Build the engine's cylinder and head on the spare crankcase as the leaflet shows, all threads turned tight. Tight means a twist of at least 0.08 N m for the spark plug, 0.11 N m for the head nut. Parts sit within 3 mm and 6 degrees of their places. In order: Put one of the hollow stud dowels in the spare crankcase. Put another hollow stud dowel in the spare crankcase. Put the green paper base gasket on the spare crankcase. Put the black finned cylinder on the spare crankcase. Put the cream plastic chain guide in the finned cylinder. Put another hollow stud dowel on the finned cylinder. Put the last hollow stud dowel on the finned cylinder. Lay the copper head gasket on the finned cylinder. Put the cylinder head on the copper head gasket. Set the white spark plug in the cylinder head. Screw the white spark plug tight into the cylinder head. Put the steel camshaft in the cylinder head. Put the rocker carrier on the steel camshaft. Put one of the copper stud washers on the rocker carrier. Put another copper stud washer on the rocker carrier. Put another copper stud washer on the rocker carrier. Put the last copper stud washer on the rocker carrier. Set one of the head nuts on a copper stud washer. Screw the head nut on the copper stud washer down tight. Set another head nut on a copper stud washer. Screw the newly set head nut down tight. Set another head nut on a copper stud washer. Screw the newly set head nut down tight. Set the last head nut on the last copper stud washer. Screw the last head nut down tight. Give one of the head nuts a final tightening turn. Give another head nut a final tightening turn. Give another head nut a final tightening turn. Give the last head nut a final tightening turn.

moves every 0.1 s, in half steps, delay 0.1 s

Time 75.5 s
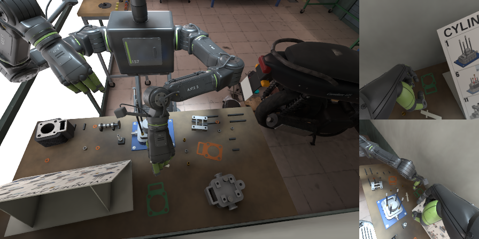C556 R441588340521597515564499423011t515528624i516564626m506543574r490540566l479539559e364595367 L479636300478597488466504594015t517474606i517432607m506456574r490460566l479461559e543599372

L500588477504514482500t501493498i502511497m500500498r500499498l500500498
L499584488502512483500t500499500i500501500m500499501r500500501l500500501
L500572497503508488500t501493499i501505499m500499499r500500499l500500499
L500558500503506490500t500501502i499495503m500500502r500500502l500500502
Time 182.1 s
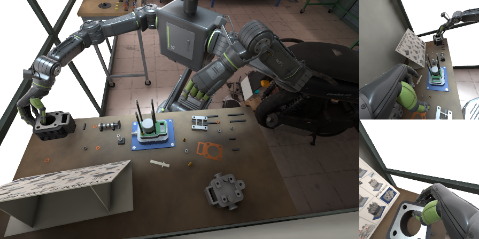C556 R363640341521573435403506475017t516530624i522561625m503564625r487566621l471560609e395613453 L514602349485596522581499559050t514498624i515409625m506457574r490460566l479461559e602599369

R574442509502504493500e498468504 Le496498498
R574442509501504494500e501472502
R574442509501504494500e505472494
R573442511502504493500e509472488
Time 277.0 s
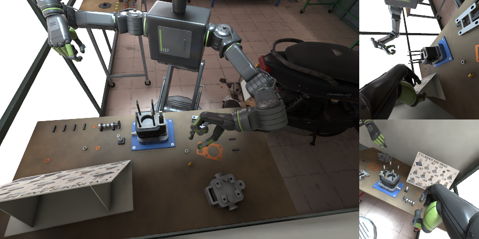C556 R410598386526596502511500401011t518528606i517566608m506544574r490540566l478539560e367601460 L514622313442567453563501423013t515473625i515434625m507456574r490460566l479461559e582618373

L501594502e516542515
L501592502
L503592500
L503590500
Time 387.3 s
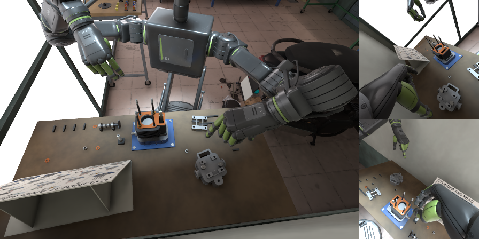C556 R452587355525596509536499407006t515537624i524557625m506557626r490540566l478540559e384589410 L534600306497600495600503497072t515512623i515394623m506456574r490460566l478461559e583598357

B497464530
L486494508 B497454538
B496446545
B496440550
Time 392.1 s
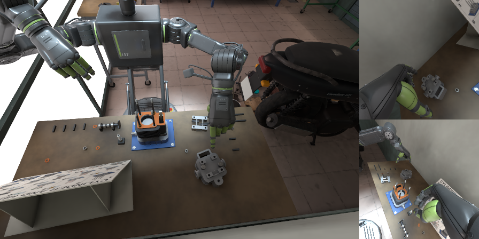C556 R429587354520596517567499425006t515537624i524557625m506557626r490540566l478540559e346589382 L528623324503600497500503600072t515512623i515394623m506456574r490460566l478461559e559610409

L503520488500464500500
L505522486500462500500
L505522486500464500500
L503522488500464500500
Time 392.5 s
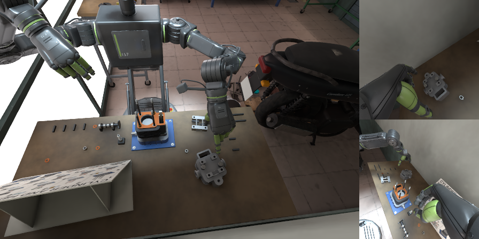C556 R429587354520596517567499425006t515537624i524557625m506557626r490540566l478540559e346589382 L529628321504600498472503596072t515512623i515394623m506456574r490460566l478461559e556611406

L503522488500464500500
L505520486500464500500
L506520488500462500500e479496478
L504520489500462500500
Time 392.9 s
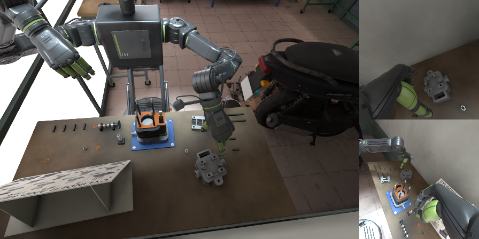C556 R428587354520596517567499425006t515537624i524557625m506557626r490540566l478540559e346589382 L530633317504600500447502585072t515512623i515394623m506456574r490460566l478461559e552612401

L503520488500464500500
L505522486500464500500
L505522486500464500500
L505520486500464500500
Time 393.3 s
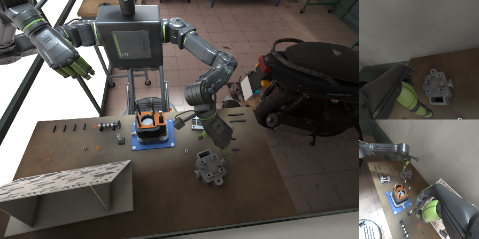C556 R428587354520596517567499425006t515537624i524557625m506557626r490540566l478540559e346589382 L531638314504600501426502567072t515512623i515394623m506456574r490460566l478461559e546612396

L503520488500464500500
L504522489500464500500
L506522488500464500500
L505522486500462500500
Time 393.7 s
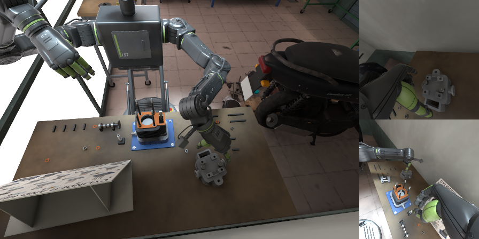C556 R428587354520596517567499425006t515537624i524557625m506557626r490540566l478540559e346589382 L532644311503600502410501545072t515512623i515394623m506456574r490460566l478461559e539613391

L505520486498462501500
L504518489500466500500
L504518489500468500500
L504514492499474498500
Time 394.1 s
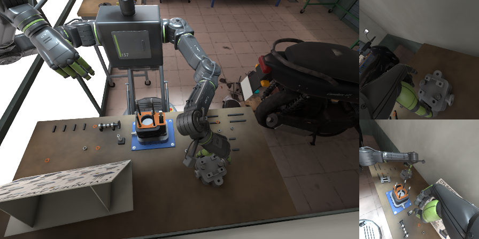C556 R428587354520596517567499425006t515537624i524557625m506557626r490540566l478540559e346589382 L533649308502600504402501519072t515512623i515394623m506456574r490460566l478461559e528613385

L504510495499478498500
L503506498500486500500
L502504499500492500500
hold
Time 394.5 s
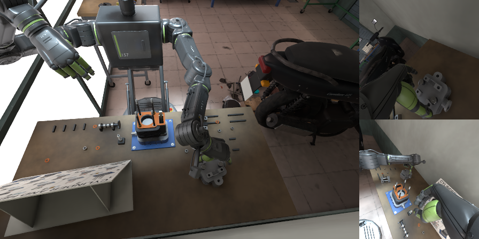C556 R428587354520596517567499425006t515537624i524557625m506557626r490540566l478540559e346589382 L534651306501600504400501504072t515512623i515394623m506456574r490460566l478461559e518611382

L500498503497498500500
hold
L501500504500500500500
hold
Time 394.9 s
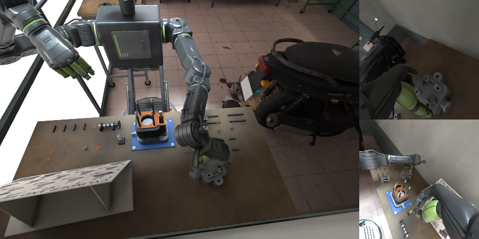C556 R428587354520596517567499425006t515537624i524557625m506557626r490540566l478540559e346589382 L534651306502600503400502503072t515512623i515394623m506456574r490460566l478461559e518611382

hold
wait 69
L501506502
L501516502503500500500
L500528503
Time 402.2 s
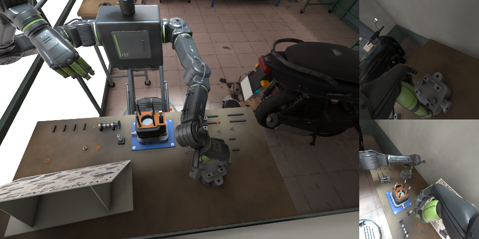C556 R428587354520596517567499425006t515537624i524557625m506557626r490540566l478540559e346589382 L534652306502600503400502503072t515512623i515394623m506456574r490460566l478461559e517612382

L498534501
L494532502
L488522504500500500500t500490501i500510502
L485510504t500489502i500512502
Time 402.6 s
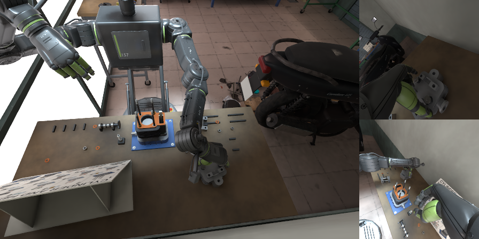C556 R428587354520596517567499425006t515537624i524557625m506557626r490540566l478540559e346589382 L533659306501600505400501503072t515512623i515394623m506456574r490460566l478461559e516615381

L487502502
L490498503t499493500i500503501
Lt500495500
Lt500496500
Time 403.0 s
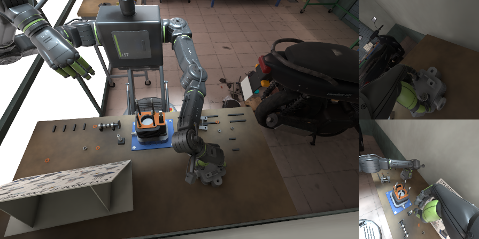C556 R429587354520596517567499425006t515537624i524557625m506557626r490540566l478540559e346589382 L531661306502600505400502503058t515501625i515400624m506456574r490460566l478461559e515616381

Lt500495500
Lt500495500
Lt500495500
Lt500495500
Lt501482500i501522503m500500499r500500499l500500499
Lt503463494i503543499m500500497r500500497l500500497
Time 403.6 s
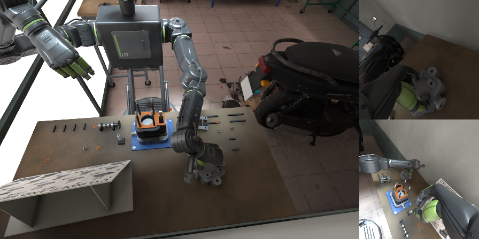C556 R428587354520596517567499425006t515537624i524557625m506557626r490540566l478540559e346589382 L531661306501600505400501503052t515495624i515399624m506456574r490460566l478461559e514616381

Lt505448486i505558492l501500497
Lm500500497r500500497
Lm500500497r500500497l501499498
Lm500500497l501499498
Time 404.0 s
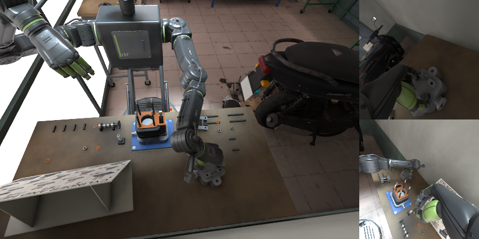C556 R428587354520596517567499425006t515537624i524557625m506557626r490540566l478540559e346589382 L531661306501600505400501503048t515492625i516401625m506456571r490460563l479460556e514616381

Lm500500497r500500497l500500498
Lt505452486m500500497r500500497l500500498
hold
Lm500500497r500499497l500499498
hold
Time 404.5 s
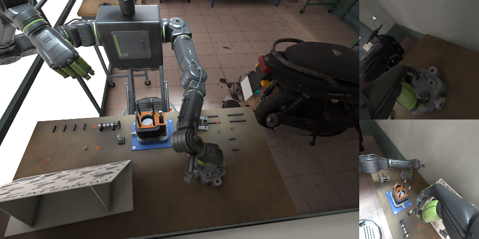C556 R428587354520596517567499425006t515537624i524557625m506557626r490540566l478540559e346589382 L531661306501600505400501503047t514490625i517400624m506456566r490460558l478460553e514616381

hold
Lt506453486m500499498r500499499l500499499
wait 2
L500494503t507453486r499498499
L500490503
L500482503
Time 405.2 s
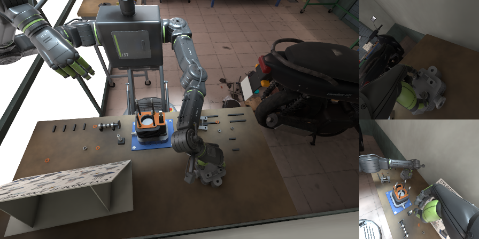C556 R428587354520596517567499425006t515537624i524557625m506557626r490540566l478540559e346589382 L531661306501600505400501503047t515489625i517399624m506455563r490458556l478458551e515616381

L500476503
L500472503
L499474506
L499474506
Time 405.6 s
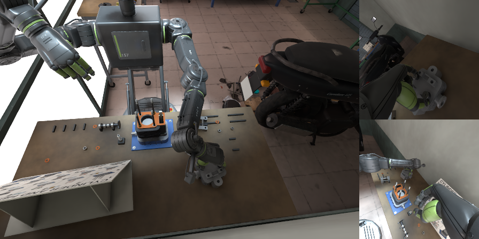C556 R429587354520596517567500425006t515537624i524557625m506557626r490540566l478540559e346589382 L531659306501600505400501503048t517490625i517400624m506455563r489457556l478458551e515614381

hold
hold
hold
hold
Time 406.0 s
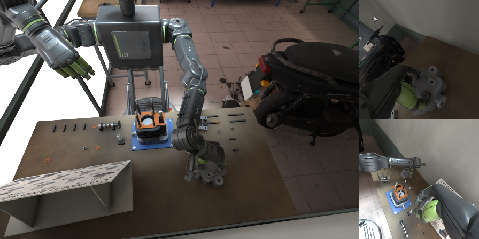C556 R428587354520596517567499425006t515537624i524557625m506557626r490540566l478540559e346589382 L531656306501600505400501503048t518490625i517400624m506455563r489457556l478458551e515613381

hold
hold
L500490507
hold
hold
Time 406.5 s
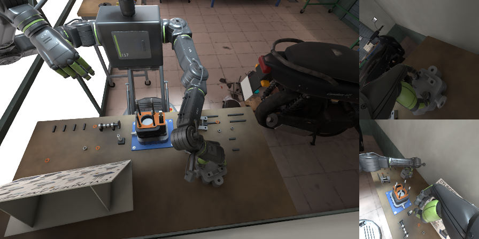C556 R428587354520596517567499425006t515537624i524557625m506557626r490540566l478540559e346589382 L531656306501600505400501503048t518490625i517400624m506455563r489457556l478458551e515614381

hold
L500474503
L498454504499504498500
L499434506499516498500e524474505
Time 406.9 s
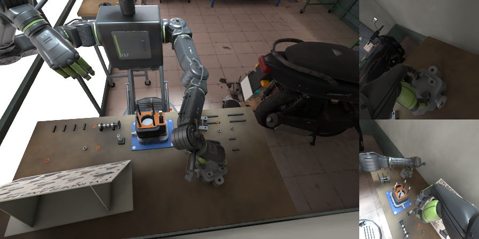C556 R429587354520596517567500425006t515537624i524557625m506557626r490540566l478540559e346589382 L531654306501600505400501503048t518490625i517400624m506455563r489457556l478458551e515613381

L499426506500528500500e537468512
L498416507500534500500
L492416509500536500500
L487412512500538500500
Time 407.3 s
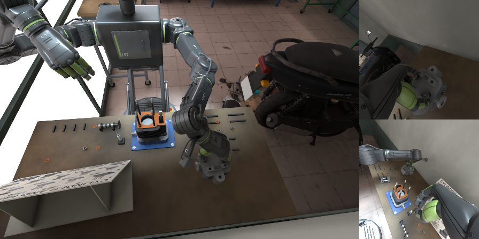C556 R429587354520596517567500425006t515537624i524557625m506557626r490540566l478540559e346589382 L531639307502600504403501524048t518490625i517400624m506455563r489457556l478458551e523607384

L479416516500538500500
L470422523500536500500
L462426529500538500500
L455432534500538500500
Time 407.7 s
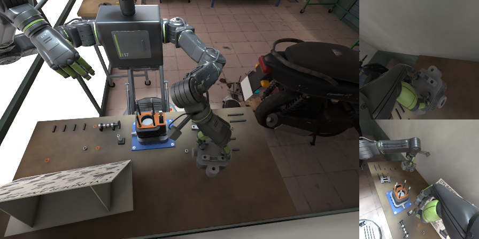C556 R429587354520596517567499425006t515537624i524557625m506557626r490540566l478540559e346589382 L525623310503600504414501551048t518490625i517400624m506455563r489457556l478458551e530602387

L450442537500536500500e521478514
L444448539500536500500e520480517
L441452541500538500500e518472517
L440456543501538502500e517464520
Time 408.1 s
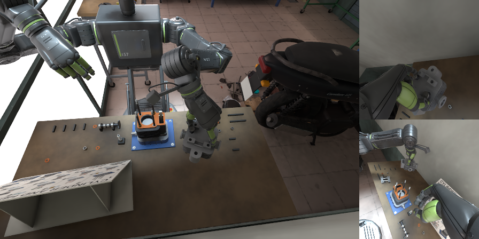C556 R429587354520596517567499425006t515537624i524557625m506557626r490540566l478540559e346589382 L515612318504600503431501573048t518490625i517400624m506455563r489457556l478458551e535598390

L442454543501536502500e517456522
L442454543498536501500e515454524
L441454541498536501500e510454523
L440454543501536502500e503460518
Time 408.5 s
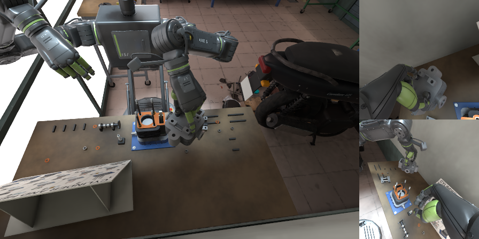C556 R428587354520596517567499425006t515537624i524557625m506557626r490540566l478540559e346589382 L502604327505600501454501589048t518490625i517400624m506455563r489457556l478458551e539589395

L441454541501536502500e500462517
L441456541500538500500e498468514
L442456543500538500500e495478506
L440454543500536503500e490484500
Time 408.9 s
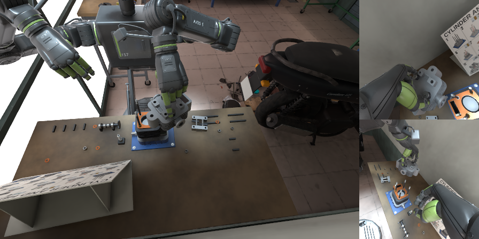C556 R428587354520596517567499425006t515537624i524557625m506557626r490540566l478540559e346589382 L490596336505600501481500598048t518490625i517400624m506455563r489457556l478458551e540581398

L440456543500536503500e487486500
L438464544500538500500e486488498
L439474545500536500500e486492495
L449498538500534500500e497508492
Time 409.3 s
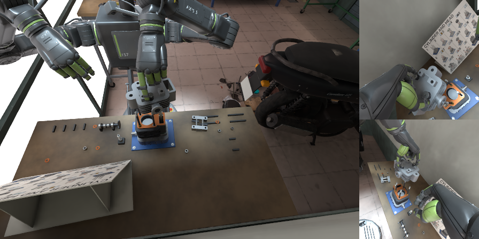C556 R428587354520596517567499425006t515537624i524557625m506557626r490540566l478540559e346589382 L476589345504600500509500600048t518490625i517400624m506455563r489457556l478458551e537578398

L462526529500532500500e508522494
L481540514501526502500
L496540505501518502500
L501526502
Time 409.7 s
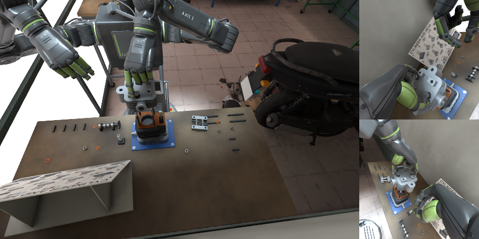C556 R428587354520596517567499425006t515537624i524557625m506557626r490540566l478540559e346589382 L469596349504600500530499595048t518490625i517400624m506455563r489457556l478458551e538582397

L502516503498502501500
hold
L500496503
L500492503
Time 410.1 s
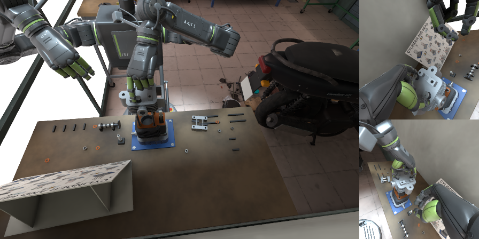C556 R428587354520596517567499425006t515537624i524557625m506557626r490540566l478540559e346589382 L470600350503600499532500595048t518490625i517400624m506455563r489457556l478458551e540586397

hold
hold
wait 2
L501492502
hold
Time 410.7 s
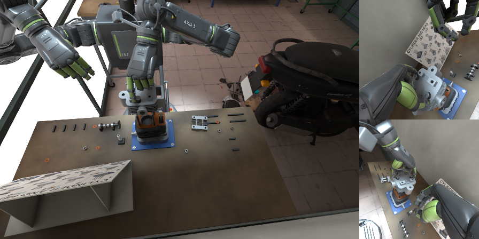C556 R428587354520596517567499425006t515537624i524557625m506557626r490540566l478540559e346589382 L470601349503600499532500595048t518490625i517400624m506455563r489457556l478458551e540586397

hold
hold
L500494503498500501500
L500498500
L500502497498502501500
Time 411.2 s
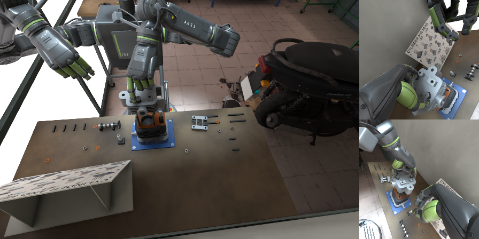C556 R428587354520596517567499425006t515537624i524557625m506557626r490540566l478540559e346589382 L470601349503600499532500595048t518490625i517400624m506455563r489457556l478458551e540586397

L499502498
L500502500
L500502503498500501500
L501504504
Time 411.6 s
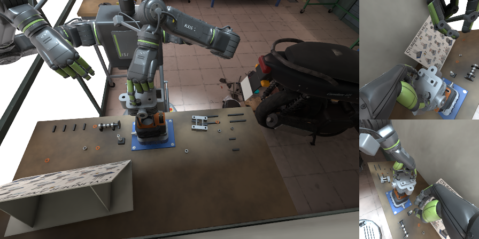C556 R428587354520596517567499425006t515537624i524557625m506557626r490540566l478540559e346589382 L470603348503600499533500594048t518490625i517400624m506455563r489457556l478458551e541587396

L501504504
L501502502
L500502503
L500502503
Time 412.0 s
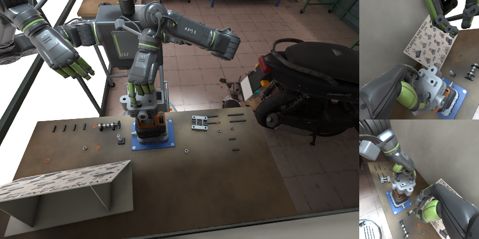C556 R428587354520596517567499425006t515537624i524557625m506557626r490540566l478540559e346589382 L470605348502600499533501594048t518490625i517400624m506455563r489457556l478458551e542589396

L500502503
L501498502
hold
hold
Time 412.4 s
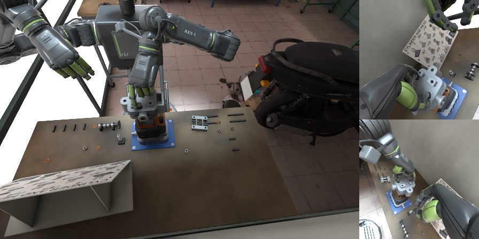C556 R428587354520596517567499425006t515537624i524557625m506557626r490540566l478540559e346589382 L470607348502600499533500594048t518490625i517400624m506455563r489457556l478458551e542590396

L500492503
hold
L500496503
L500502503t502453486i502559492
L500512503
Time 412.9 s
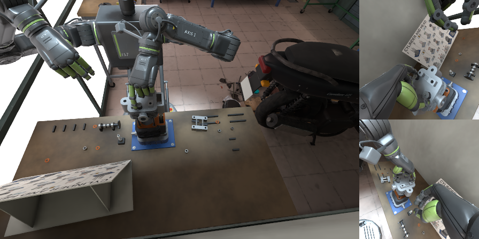C556 R428587354520596517567499425006t515537624i524557625m506557626r490540566l478540559e346589382 L470608348502600499533500594048t518490625i517400624m506455563r489457556l478458551e542590396

L501520502
L501528502
L501538502
L502536499500498500500
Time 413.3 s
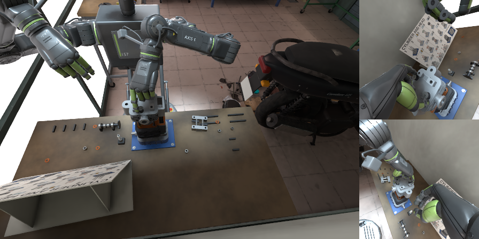C556 R428587354520596517567499425006t515537624i524557625m506557626r490540566l478540559e346589382 L469614349502600499533501594048t516490625i514400624m506455563r489457556l478458551e543593396

L503524500
L503518500
L503510500
L503504500
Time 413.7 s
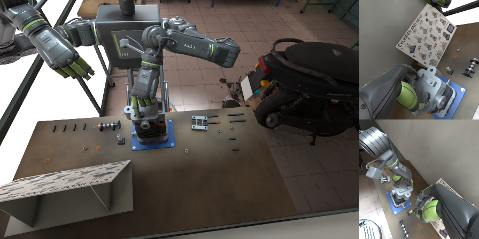C556 R428587354520596517567499425006t515537624i524557625m506557626r490540566l478540559e346589382 L469620349502600499533500594048t516490625i514400624m506455563r489457556l478458551e545597396

hold
hold
hold
hold
L503494500
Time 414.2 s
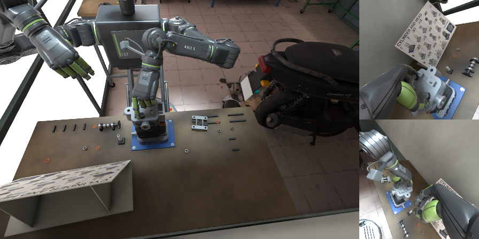C556 R428587354520596517567499425006t515537624i524557625m506557626r490540566l478540559e346589382 L469621349502600499533500594048t516490625i514400624m506455563r489457556l478458551e545598396

L503498500e501496502
L504502499e501498502
L504502499t502453486e504502502
L504504499e504504502
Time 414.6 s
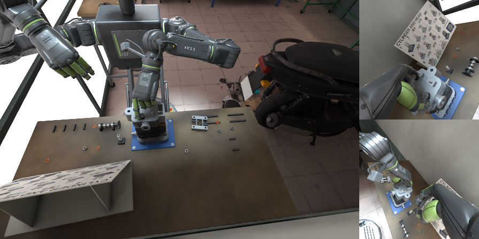C556 R428587354520596517567499425006t515537624i524557625m506557626r490540566l478540559e346589382 L469623349502600499533500594048t516490625i515400624m506455563r489457556l478458551e545598397

L504504499e504504502
L504504499e500502500
L504504499e503506500
L506506498e504504502
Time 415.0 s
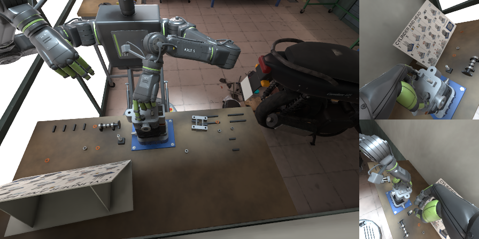C556 R428587354520596517567499425006t515537624i524557625m506557626r490540566l478540559e346589382 L469625349502600499533501594048t516490625i515400624m506455563r489457556l478458551e546599397

L506508498
L506508498499496498500
L506508498
L506510498
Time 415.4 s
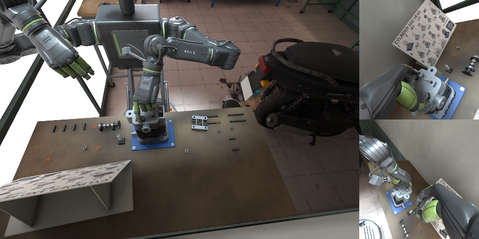C556 R428587354520596517567499425006t515537624i524557625m506557626r490540566l478540559e346589382 L469627349502600498533501594048t516490625i515401624m506455563r489457556l478458551e546600397

L508512497
L503492500500500500500
L504492499
hold
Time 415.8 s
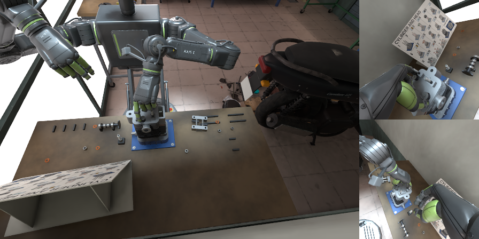C556 R428587354520596517567499425006t515537624i524557625m506557626r490540566l478540559e346589382 L469627349502600498533501594048t516491625i514401624m506455563r489457556l478458551e546600397

hold
L504494499
L504494499500498500500
L506494498t501457489i504554495
Lt500465493i503546499m500500499l500500499
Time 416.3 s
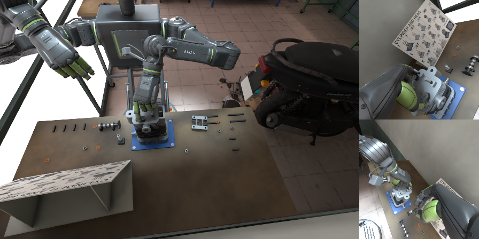C556 R428587354520596517567499425006t515537624i524557625m506557626r490540566l478540559e346589382 L469627349501600499533501594048t515491625i514401624m506455563r489457556l478458551e546600397

L506494498499498498500t499474496i503536501r500499499
Lt498483498i502527502
Lt497485499i501521502
Lt497487499i500516502r500500501
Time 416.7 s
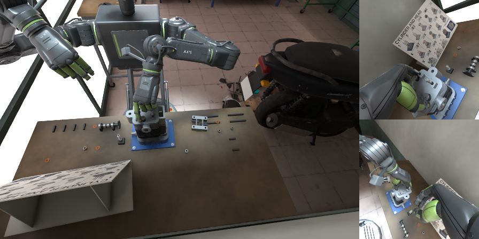C556 R428587354520596517567499425006t515537624i524557625m506557626r490540566l478540559e346589382 L469626348502600498532501595050t516494625i516403625m506455562r489457554l477458550e546600397

Lt497488500i500513502
Lt497489500i500512502m500500501l501500501
Lt497490500i500511502
Lt498491500
Li500510502
L502492503498500501500t498492500
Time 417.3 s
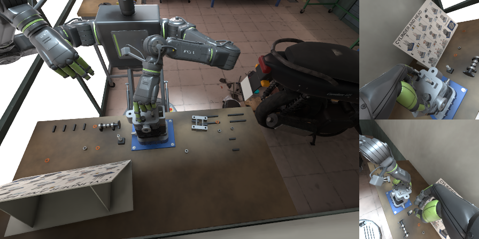C556 R428587354520596517567499425006t515537624i524557625m506557626r490540566l478540559e346589382 L469626348502600498532502595052t516495625i516402626m506455563r490457555l478458551e546600397

hold
Li500510501
hold
L502502503502500499500t498493500i499507501
Lt500498500i500502501
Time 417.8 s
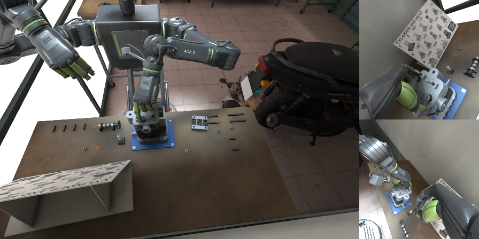C556 R428587354520596517567499425006t515537624i524557625m506557626r490540566l478540559e346589382 L469626348501600497532502595052t516496625i516403626m506455563r490457556l478458551e546600397

L502500503t500501500i500499500
Lt500504500i500498500
Lt500506500i500496499
Lt500516498i500494498m500501505r500502505l501502503
